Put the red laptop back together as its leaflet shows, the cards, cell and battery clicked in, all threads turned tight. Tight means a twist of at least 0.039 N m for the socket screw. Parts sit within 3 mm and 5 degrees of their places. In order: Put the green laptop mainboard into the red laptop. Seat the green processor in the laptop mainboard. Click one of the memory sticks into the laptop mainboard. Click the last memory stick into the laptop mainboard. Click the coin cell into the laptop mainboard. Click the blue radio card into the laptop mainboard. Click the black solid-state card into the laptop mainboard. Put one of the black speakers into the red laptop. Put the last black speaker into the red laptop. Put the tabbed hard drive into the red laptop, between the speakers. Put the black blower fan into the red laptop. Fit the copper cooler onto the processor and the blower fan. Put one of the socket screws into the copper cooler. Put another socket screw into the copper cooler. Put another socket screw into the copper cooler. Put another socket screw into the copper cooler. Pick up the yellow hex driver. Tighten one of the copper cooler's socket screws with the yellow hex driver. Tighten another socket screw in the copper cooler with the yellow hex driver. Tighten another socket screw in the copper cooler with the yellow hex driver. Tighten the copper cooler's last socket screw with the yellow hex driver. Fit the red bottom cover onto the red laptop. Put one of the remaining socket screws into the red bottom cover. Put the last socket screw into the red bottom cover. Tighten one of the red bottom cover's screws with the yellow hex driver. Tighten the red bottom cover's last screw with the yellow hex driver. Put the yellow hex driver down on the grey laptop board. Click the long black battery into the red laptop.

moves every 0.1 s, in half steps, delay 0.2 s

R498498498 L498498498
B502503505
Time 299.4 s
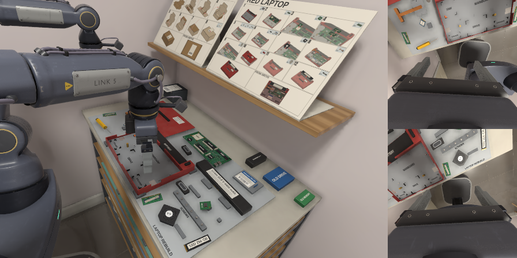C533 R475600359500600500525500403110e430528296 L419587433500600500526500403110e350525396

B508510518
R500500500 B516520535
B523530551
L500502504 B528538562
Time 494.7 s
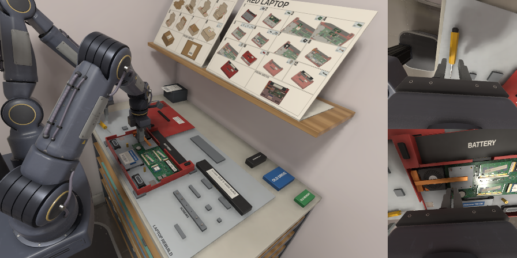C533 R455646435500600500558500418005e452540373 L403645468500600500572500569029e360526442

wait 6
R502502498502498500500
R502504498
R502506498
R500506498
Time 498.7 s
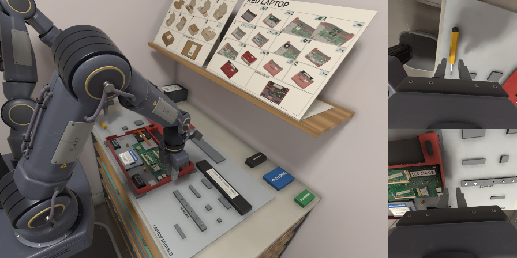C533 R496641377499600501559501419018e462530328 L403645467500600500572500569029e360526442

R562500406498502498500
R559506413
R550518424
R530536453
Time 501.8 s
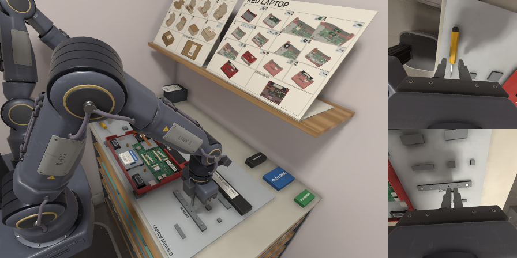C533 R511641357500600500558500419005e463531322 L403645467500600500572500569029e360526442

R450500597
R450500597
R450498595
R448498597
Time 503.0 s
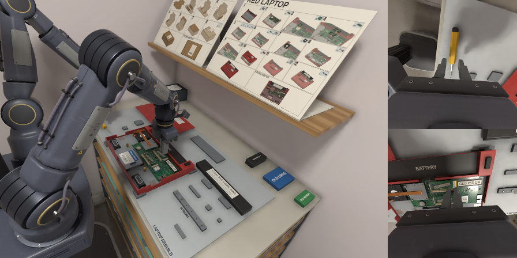C533 R479641418500600499558500419005e461536357 L403645468500600500572500569029e360526442

R463516565
R479522540
R491524515
R500516500
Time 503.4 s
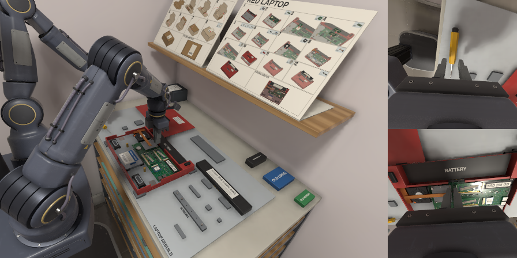C533 R472644432500600499558499419005e459541369 L403645468500600500572500569029e360526442

R500506496
hold
hold
hold
hold
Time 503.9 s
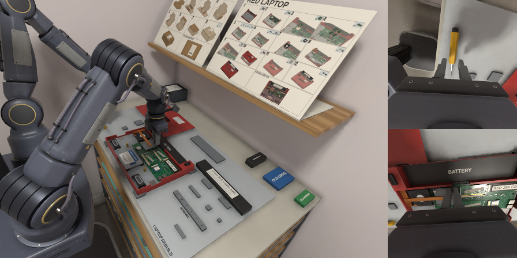C533 R472646433500600500558500419005e459542370 L403645468500600500572500569029e360526442

hold
R500498496
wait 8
R500502498
R502504498
R502506498
R500506498
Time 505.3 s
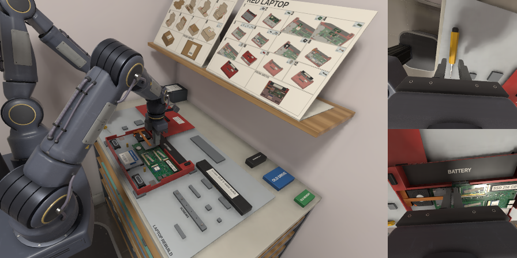C533 R472647432500600500558500419005e459542370 L403645468500600500572500569029e360526442

hold
R500502498
hold
hold
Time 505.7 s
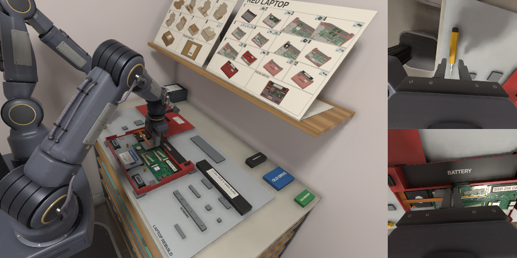C533 R472648433500600500558500419005e459543370 L403645468500600500572500569029e360526442

hold
R498500498
R498502498500500500510
hold
hold
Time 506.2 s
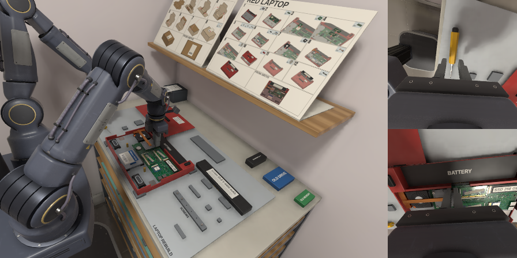C533 R472648433500600500558500419005e459543371 L403645468500600500572500569029e360526442

hold
hold
hold
hold
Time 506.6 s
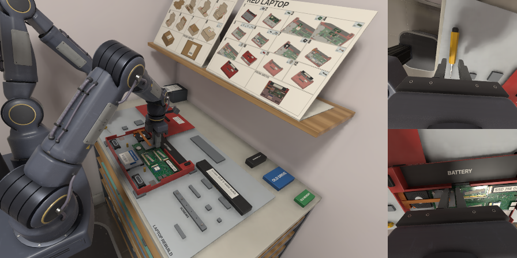C533 R472648433500600500558500419015e459543371 L403645468500600500572500569029e360526442

hold
R501478494
R507458483502500500503
R521460458
R536476429500500500500
R547490410
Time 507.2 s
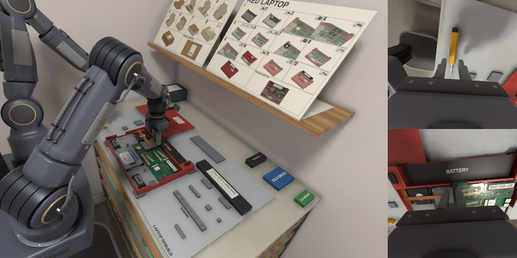C533 R474642429500600501558500419015e459539365 L403645468500600500572500569029e360526442

R550496403
R550500401
R550500399
R548498402
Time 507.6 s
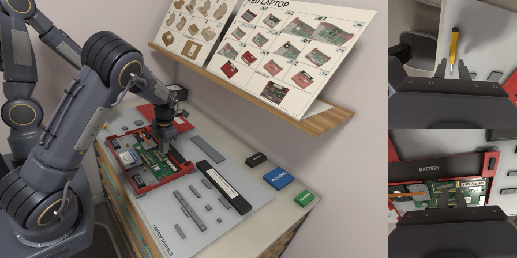C533 R484641410500600500558500419018e462535351 L403645468500600500572500569029e360526442

R548498402
R550498401
R552500399
R550500401
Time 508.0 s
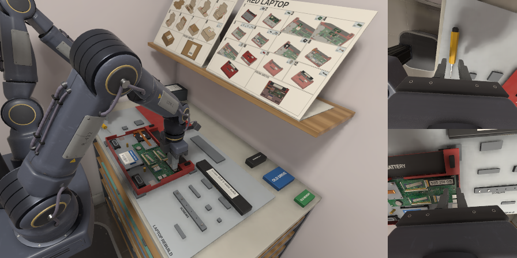C533 R495641390500600500558500419018e464532338 L403645468500600500572500569029e360526442

R552498399
R548498404
R548500404
R548500404
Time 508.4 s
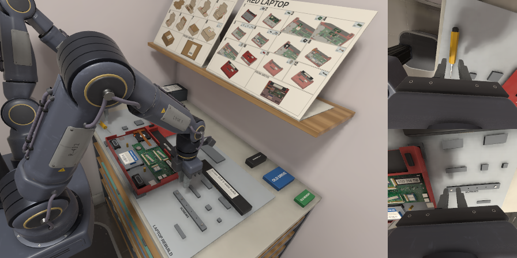C533 R506641369500600501558501419018e464532326 L403645467500600500572500569029e360526442

R550500401
R545508412
R538520425
R522536454
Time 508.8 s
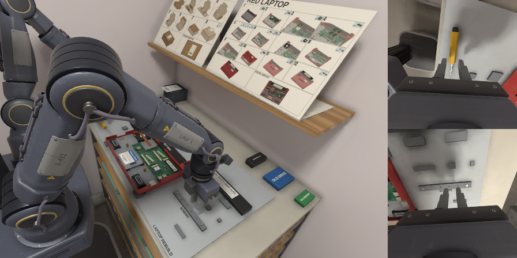C533 R516642350500600501558501419018e465532319 L403645467500600500572500569029e360526442

R507546485
R498542498
R498530500
R498514500
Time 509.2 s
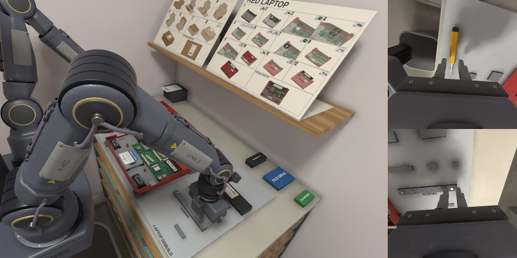C533 R519651344500600500558500419018e470536320 L403645467500600500572500569029e360526442

hold
hold
R498498500500500500482
hold
hold
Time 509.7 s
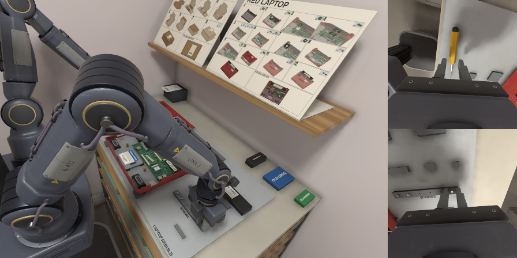C533 R519653344500600500558500419018e471537320 L403645467500600500572500569029e360526442

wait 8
R498498500
hold
hold
hold
R498476500
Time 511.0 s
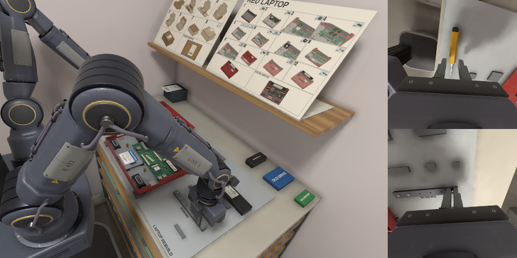C533 R519652344500600500558500419005e471537320 L403645467500600500572500569029e360526442

R496452502
R486440519
R469446541
R453468566
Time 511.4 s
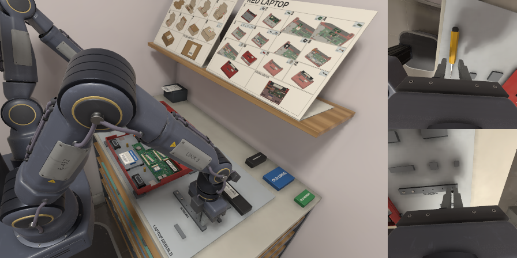C533 R518645346500600500558500419005e466533319 L403645467500600500572500569029e360526442

R441488585
R435498592
R432500596
R432500594
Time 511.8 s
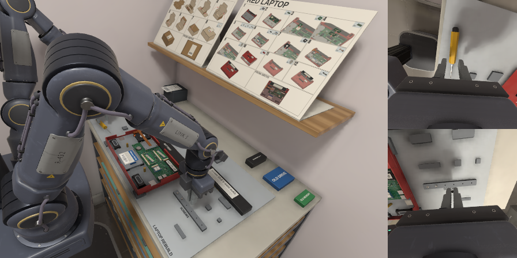C533 R507641362500600500558500419005e462531323 L403645467500600500572500569029e360526442

R433500592
R434498594
R433498592
R435498592
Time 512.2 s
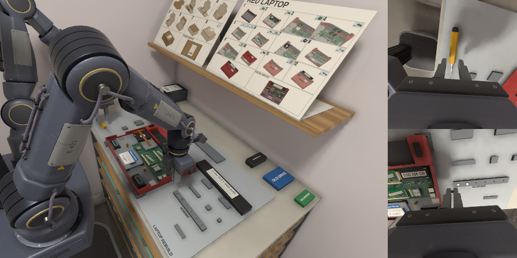C533 R493641382500600500558500419005e461530332 L403645467500600500572500569029e360526442

R435498592
R434498594
R432500594e493512565
R435500592e493516565
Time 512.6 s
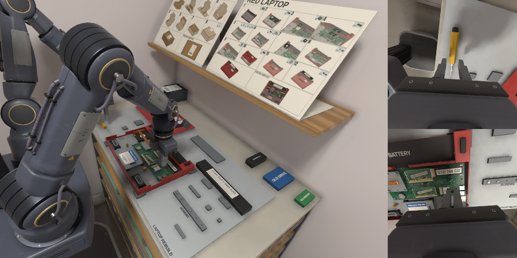C533 R479641401500600500558500419005e459531345 L403645468500600500572500569029e360526442

R435500592
R443504583
R452512568
R471522541
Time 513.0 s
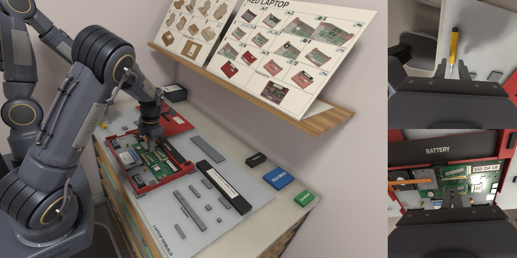C533 R466641420500600500558500419005e457535359 L403645468500600500572500569029e360526442

R487526515
R498518502
R500506498
hold
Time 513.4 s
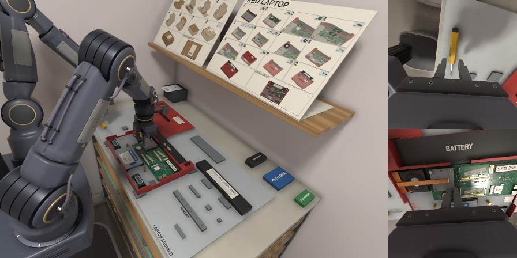C533 R462646426500600500558500419005e456538365 L403645468500600500572500569029e360526442

hold
hold
hold
R500498496
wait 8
R502502496
R502506496
R502506496
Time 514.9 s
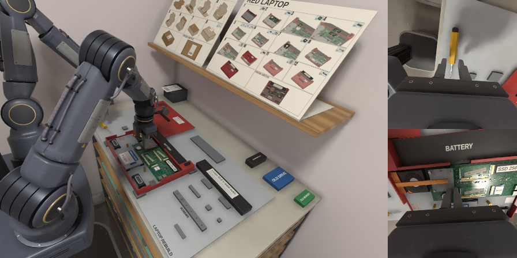C533 R462646426500600500558500419005e456538365 L403645468500600500572500569029e360526442

R500506498
R500504498
hold
R500500498
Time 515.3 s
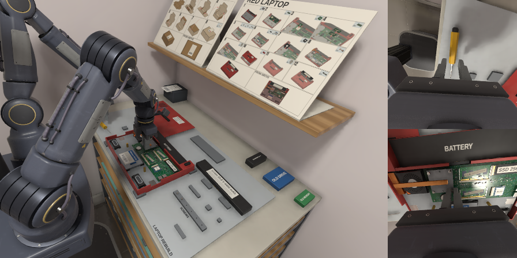C533 R462648425500600500558500419005e456538366 L403645468500600500572500569029e360526442

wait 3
R500500498
R500502498500500500510
hold
hold
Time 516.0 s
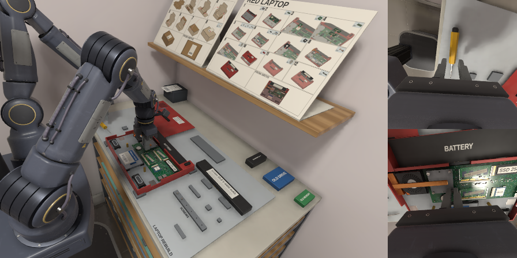C533 R462648425500600500558500419005e456538366 L403645468500600500572500569029e360526442

hold
hold
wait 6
R500480498 L500512498
R501462494 L500524498
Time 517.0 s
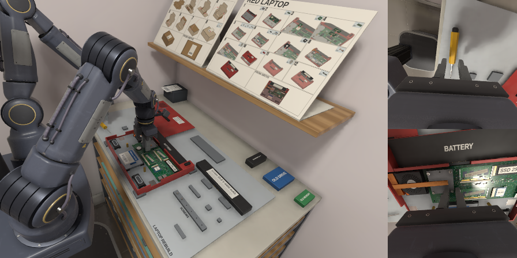C533 R463648426500600500558500419015e456538366 L403645468500600500572500569029e360526442

R510450479 L500530498502500500500
R523452460 L500528498
R539462439 L500524498
R546478428 L500518498e511510517
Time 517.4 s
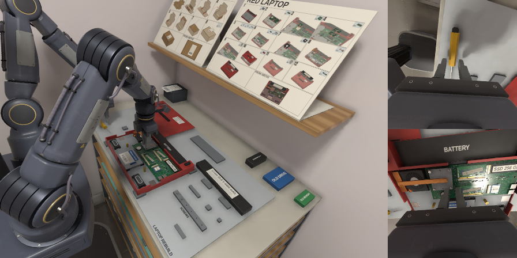C533 R464641423500600500558500419015e456534359 L403650468500600500573500569029e365528445

R553484419 L500510498e505506514
R551484419 L498504498500500500495e502502506
R548484426
R537488441 L500498498
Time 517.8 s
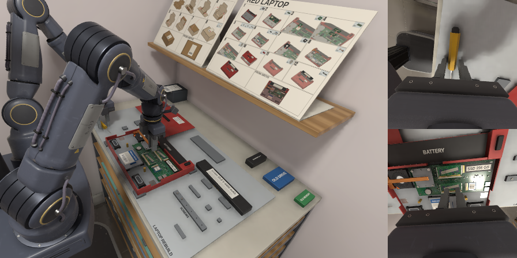C533 R474636408500600500558500419015e458530345 L403654468500600500572500569029e367529447

R526492456
R516494471
R509496485 L500498498500500500495
hold
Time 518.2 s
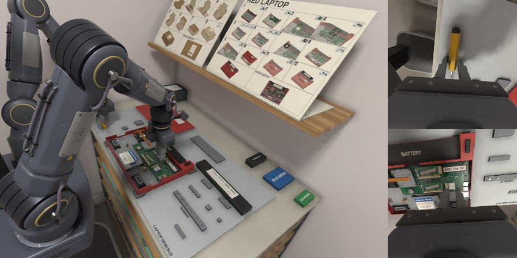C533 R481634397500600500558500419015e458529338 L403654468500600500572500569024e367529447

L498498498500500500495
hold
L498498500500500500495
hold
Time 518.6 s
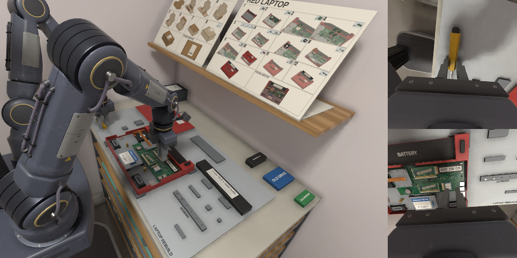C533 R482634396500600500558500419015e458529337 L403654468500600500572500569019e367529447

L500500498
hold
hold
hold
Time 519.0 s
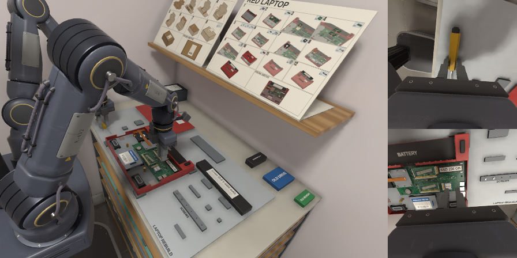C533 R482634396500600500558500419015e458529337 L403654468500600500572500569019e367529447

L500476498
L500452498500502500500
L504428498500506498500
L511418493496514496500
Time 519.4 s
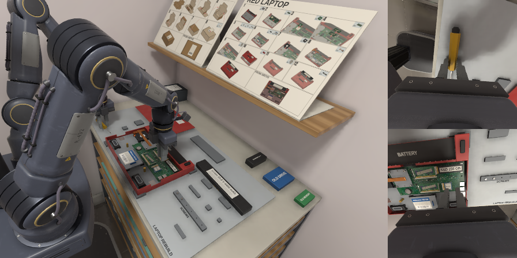C533 R482634397500600500558500419015e458529337 L403651468500600500572500569019e363527444

L533432483491534491500
L554458473485552487500
L566480468484564481500
L571486464484570477500
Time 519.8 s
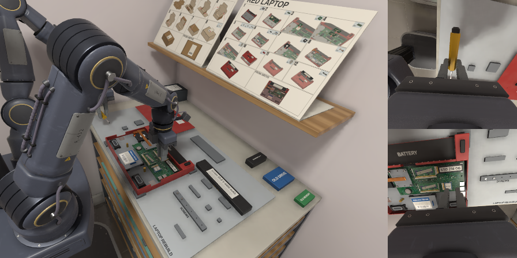C533 R482633396500600500558500419015e458529337 L408637465504600496583499555019e356526440

L573486462486572473500
L571486464488572471500
L573486464489572467500
L571486464491570463500
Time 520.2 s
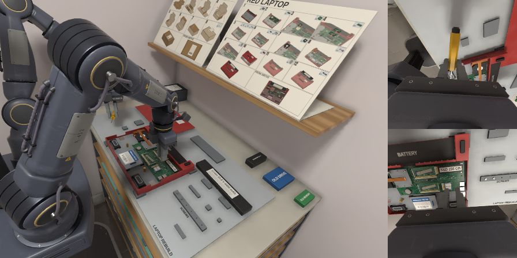C533 R482634396500600500558500419015e458529337 L423634458514597480599487510019e361527444

L571486464495568460500
L573484464496568458500
L573484464498566456500
L573484464498564452500
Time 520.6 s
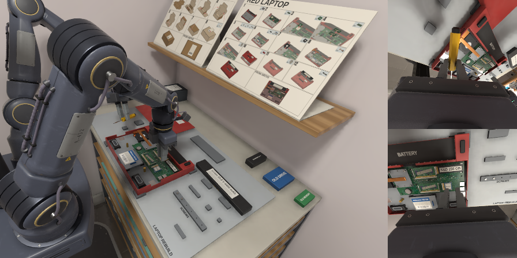C533 R482634397500600500558500419015e458529337 L438631451525590465585462464019e366531451

L569484466500560450500
L569482466504558448500
L571482466505556445500
R498496498 L571482466507554445500
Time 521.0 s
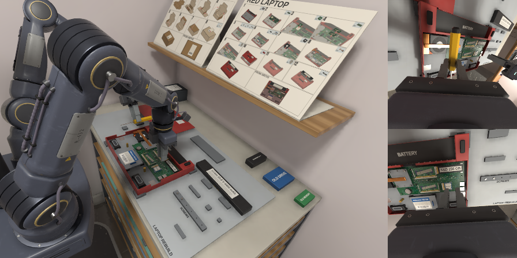C533 R482634396500600500558500419015e458529337 L454628444535580451543439433019e371537459

R498478498 L571484464507552441500
R498454498 L569482464509550439500e525560556
R500430500500498500500 L569482466511546437500
R502416500500496500500 L570482468513544435500
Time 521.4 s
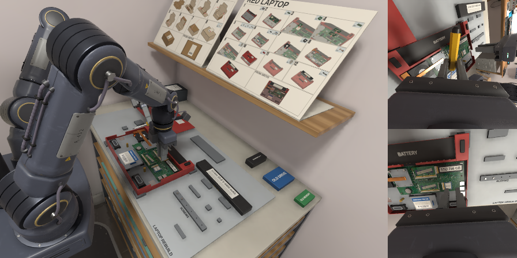C533 R482631396500600500558500419015e457528335 L469625437544566439489437423019e377547470

R508412503500488500500 L571482466514540433500
R517416507500480500521 L569480466513536435500
R527420514500466500500 L569480466512532433500
R536430519500456500500 L565482464509526437500
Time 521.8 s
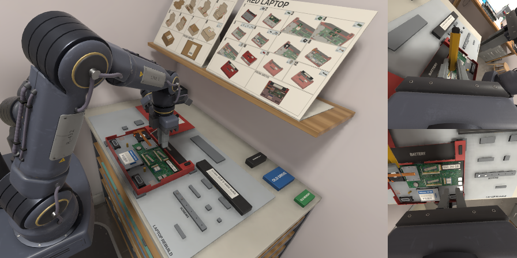C533 R484614397500600500563500422015e453526330 L484621431551550430441461429019e384562479

R544442524500446500500 L564480450499518442500
R551454528500440500500 L563478439488512447500
R555464530500434498500 L555478435477504460500
R557468531500430498500 L547480436469500468500
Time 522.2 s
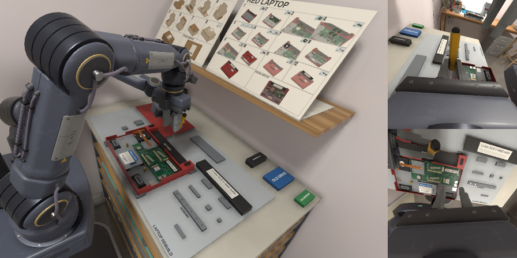C533 R492600402500600500585501447036e457528334 L498617422556529422420494441019e393582485

R554470528500432498500 L534484447472500480500
R548474526500440500500 L521488464481500488500
R534482517500458500500 L509492483
R521488512500472500500 L501496492498500496500
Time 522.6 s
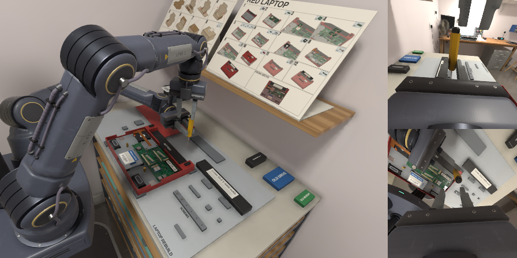C533 R503594408500600500600500492036e464533341 L508614411558503419419500442019e401601484

R508494505
R502496500500496498500 L498500498500500500500
hold
hold
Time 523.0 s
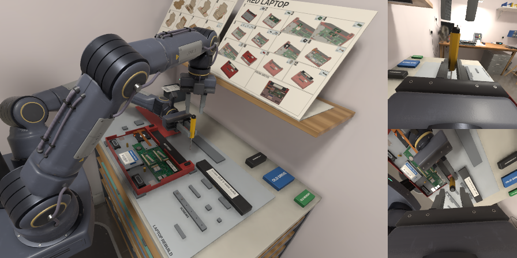C533 R508592411499600500600501510036e466535344 L508613410558500419419501442019e401603484

L498498498
hold
R496500500
hold
hold
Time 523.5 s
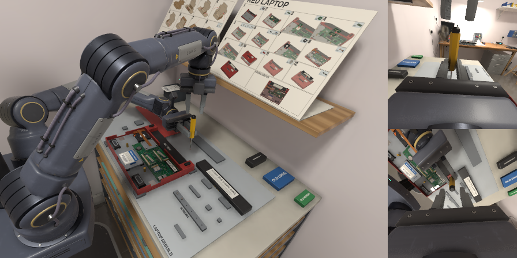C533 R508592411500600500600500510036e466535344 L508613410558500419419500442019e401603484

hold
R498514498
R498532498
R500546500
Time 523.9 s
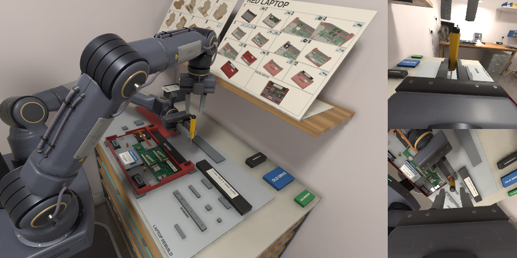C533 R507593411500600500600500510036e466535344 L508613410558500419419500442019e401603484

R498552500
R498554498
R498550496
R500540498
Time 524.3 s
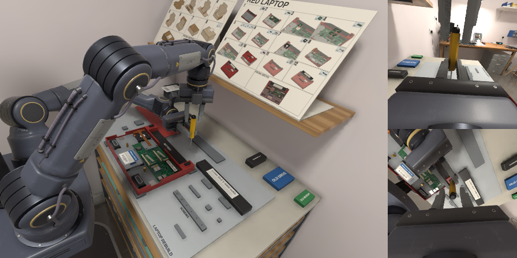C533 R507603411500600500600500510036e467536344 L508613410558500419419500442019e401603484

R500526498
R498512498
R498502498
hold
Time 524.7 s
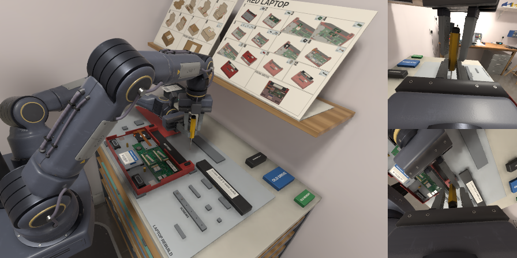C533 R507610411500600500600500510036e468536344 L508613410558500419419500442019e401603484

R498498500500500500464
hold
hold
hold
hold
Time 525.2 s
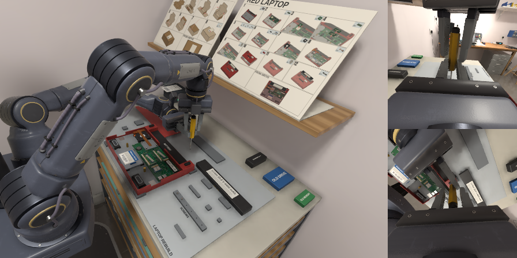C533 R507610411500600500600500510033e468536344 L508613410558500419419500442019e401603484

hold
R498498498
hold
hold
L498498500500500500521
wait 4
